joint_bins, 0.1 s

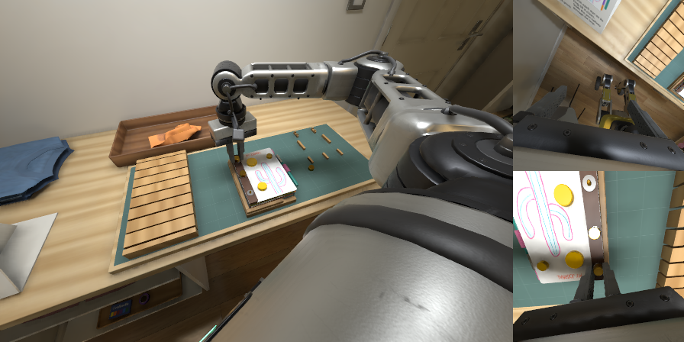R joints 84 59 -85 110 -93 90 -115, 416 -253 83, 0 0 -100, 23 97 0, 17. L joints 157 56 -115 111 135 -108 54, 298 248 363, 0 0 -100, 0 -100 0, 110. Torso joints 353. Base. Head -41 48. Camera 99 -52 425, 51 -45 -74, -66 -75 0

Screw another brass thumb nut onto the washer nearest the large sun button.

127 128 130 128 127 129 174 1 128 128 128 128 128 128 128 255 128 128 128 128 128 128
